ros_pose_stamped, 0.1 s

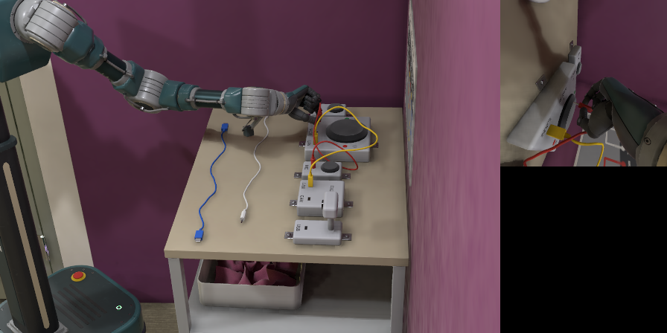R 580 -565 883, 55 -67 -50, 79 61 4, 0, tips 17 37 106, 18 57 108, 7 45 63, -10 43 56, -22 42 51. Base. Camera -860 -1865 1981, 56 63 -54, 72 -70 -6
pose: {position: {x: 0.5799, y: -0.5653, z: 0.8832}, orientation: {x: 0.390, y: 0.774, z: -0.202, w: 0.456}}
gripper: {position: 0.0000}
thumb: {thumb_x: 0.0171, thumb_y: 0.0371, thumb_z: 0.1056}
index: {index_x: 0.0184, index_y: 0.0569, index_z: 0.1079}
middle: {middle_x: 0.0067, middle_y: 0.0447, middle_z: 0.0628}
ring: {ring_x: -0.0098, ring_y: 0.0428, ring_z: 0.0557}
little: {little_x: -0.0217, little_y: 0.0418, little_z: 0.0511}
base: {forward: 0.0000, left: 0.0000, turn_left: 0.000}

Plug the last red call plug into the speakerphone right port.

pose: {position: {x: 0.5815, y: -0.5646, z: 0.8774}, orientation: {x: 0.383, y: 0.751, z: -0.213, w: 0.494}}
thumb: {thumb_x: 0.0203, thumb_y: 0.0567, thumb_z: 0.0923}
index: {index_x: 0.0235, index_y: 0.0369, index_z: 0.0935}
middle: {middle_x: 0.0066, middle_y: 0.0447, middle_z: 0.0635}
ring: {ring_x: -0.0102, ring_y: 0.0428, ring_z: 0.0557}
little: {little_x: -0.0215, little_y: 0.0417, little_z: 0.0509}
